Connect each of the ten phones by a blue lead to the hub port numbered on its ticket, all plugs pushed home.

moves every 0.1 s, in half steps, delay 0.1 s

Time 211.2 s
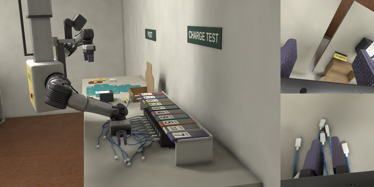C513 R472637588514551415401500484017e406577585 L407570806500600500460500591094e360551867

R501500496498498499500
R500500500
hold
R500500500
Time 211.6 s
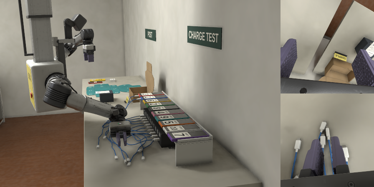C513 R473637587515550415402500482017e405577585 L407570806500600500460500591094e360551867

R502504488
R504510474
R508516459
R510522447500498500500
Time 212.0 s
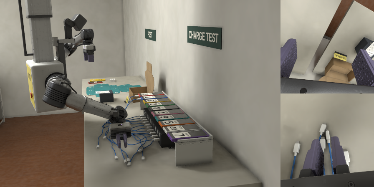C513 R474639582515550415402500483017e405577585 L407570806500600500460500591094e360551867

R508524444
R509524448
R506522464
R504522478
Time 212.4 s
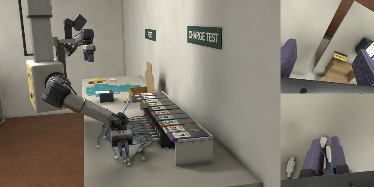C513 R475644571516550415402500482017e405576585 L407570806500600500460500591094e360551867

R503522488e502510499
R500520494
R492512498
R487504502
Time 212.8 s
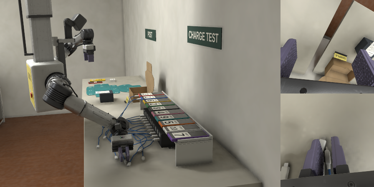C513 R475648570516550415402500482017e406578585 L407570806500600500460500591094e360551867

R484502504
R486504506
R491506510
R496506513
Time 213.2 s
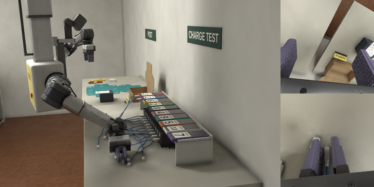C513 R472649571516550415402500482017e404577585 L407570806500600500460500591094e360551867

R499504510
hold
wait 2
R500500500500500500483
hold
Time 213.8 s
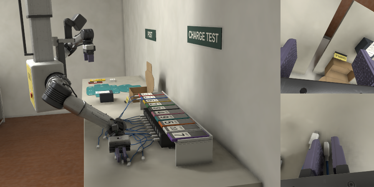C513 R472649572516550415402500482017e405577585 L407570806500600500460500591094e360551867

hold
hold
hold
hold
hold
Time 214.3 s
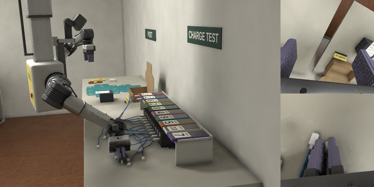C513 R472649572516550415402500482007e405577585 L407570806500600500460500591094e360551867

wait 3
R499486502
R499472504502498501500
R502466513507494496500
R507468525513488491500
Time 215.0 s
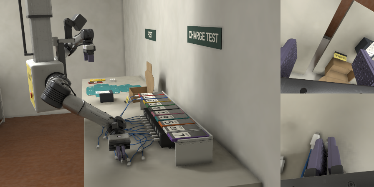C513 R472645573517551416402500480007e402575584 L407570806500600500460500591094e360551867

R514476538519484487500
R519482547524480484500
R522484552527478481500
R521482554527478481500e466500496
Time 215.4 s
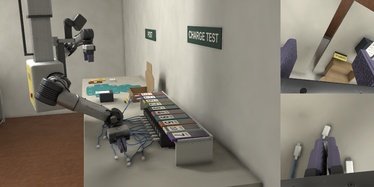C513 R475640582533560427406515469007e395573584 L407570806500600500460500591094e360551867

R521482554526478483500e468504497
R521484556526478483500
R521484554525478480500
R521482554525478480500
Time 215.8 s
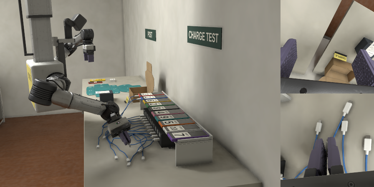C513 R480637594552567447415534460007e389573583 L407570806500600500460500591094e360551867

R521482556526476483500
R519480556526478483500
R519480556527478481500e478514498
R519480556527478481500e484518499
